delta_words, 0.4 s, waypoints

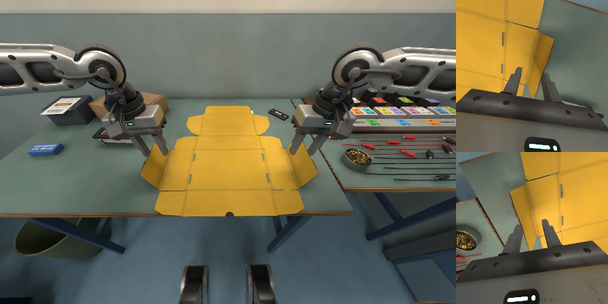R 202 296 286, -7 100 1, -100 -7 -1, 41. L -196 296 282, 7 100 1, -100 7 -1, 41. Base. Head -1 47. Camera 376, 0 73 68, 100 0 0

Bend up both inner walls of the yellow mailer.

R right 19 down 11 near 3 tipleft 2 open 10 L left 19 down 11 near 2 tipright 2 open 10 B501500500
